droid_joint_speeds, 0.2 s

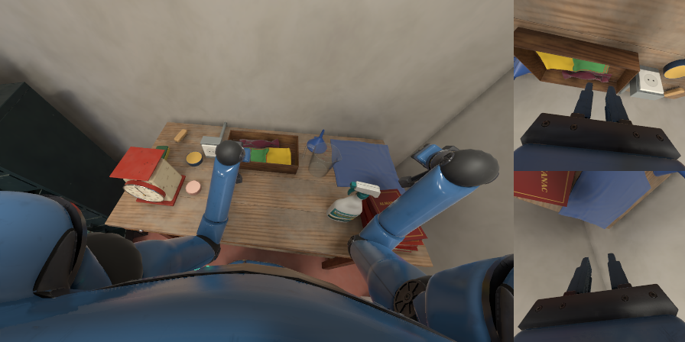R joints 33 23 138 2 -111 13, 491 -474 319, 65 -39 -65, 63 75 19, 32. L joints -16 11 129 -10 -103 11, 544 124 189, 61 0 -79, 0 100 0, 26. Torso joints 694. Base. Camera 100 8 747, 55 7 -83, 12 -99 0

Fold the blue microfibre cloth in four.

[0.35, 0.09, -0.36, -0.03, 0.05, -0.39, 0.66, 0.00, 0.00, 0.00, 0.00, 0.00, 0.00, 0.73, 0.000, 0.000, 0.000, 0.00]
